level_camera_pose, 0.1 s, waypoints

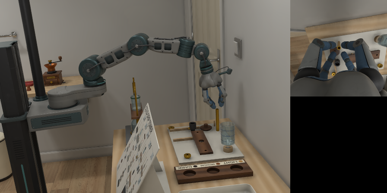R 295 542 1567, 24 97 -2, -74 17 -65, 29, tips 0 -24 157, 24 0 157, 0 24 157, -24 0 157. Base. Camera 692, -2 29 96, 100 8 0
R574635642524597498426517435029t500500500i500500500m500500500r500500500 B500500500

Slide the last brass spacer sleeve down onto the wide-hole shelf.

R574647641524597498426517435029i499500500m500499500 B500500501
